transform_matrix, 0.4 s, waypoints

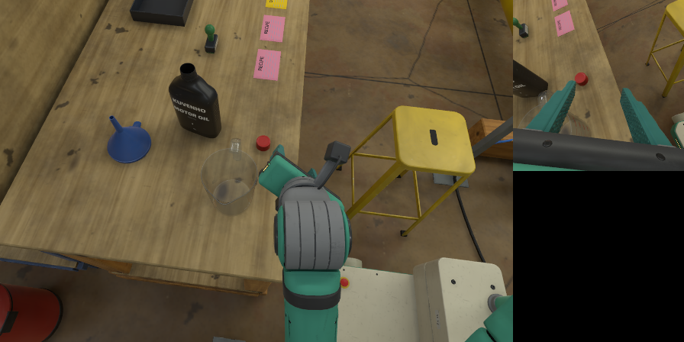R 400 -201 1051, 1 -70 -71, -86 35 -36, 70. Camera 457 82 1577, 3 -44 -90, -99 -12 3
matrix: -0.503 -0.864 0.012 0.400 -0.620 0.351 -0.702 -0.201 0.602 -0.360 -0.713 1.051; gripper: 0.070

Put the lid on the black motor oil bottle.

matrix: -0.261 -0.964 -0.043 0.340 -0.644 0.207 -0.736 -0.322 0.719 -0.165 -0.675 0.967
